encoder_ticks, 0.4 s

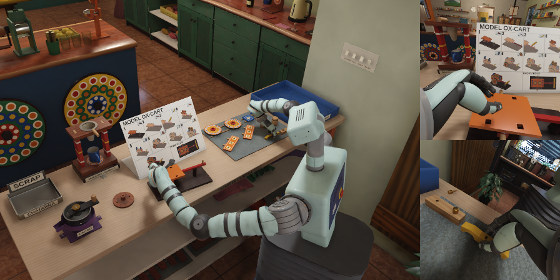R joints 85 70 -118 44 -102 124 -30, 414 -593 825, -14 -30 -94, -91 41 0, 12, tips 13 25 105, 18 51 106, 3 50 106. L joints 69 36 -33 62 98 -58 46, 706 91 938, -6 -74 -67, -100 8 0, 20, tips 13 -23 105, 18 -55 105, 3 -56 105. Torso joints 192. Base. Camera -68 1143 2088, 36 -71 -60, -88 -48 4
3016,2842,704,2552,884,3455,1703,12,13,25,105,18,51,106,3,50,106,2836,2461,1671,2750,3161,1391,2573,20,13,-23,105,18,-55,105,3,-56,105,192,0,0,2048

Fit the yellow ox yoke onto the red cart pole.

3042,2859,693,2574,872,3471,1698,0,13,34,103,18,48,105,3,49,104,2836,2461,1672,2751,3161,1391,2573,20,13,-23,105,18,-56,106,4,-56,106,192,0,0,2048
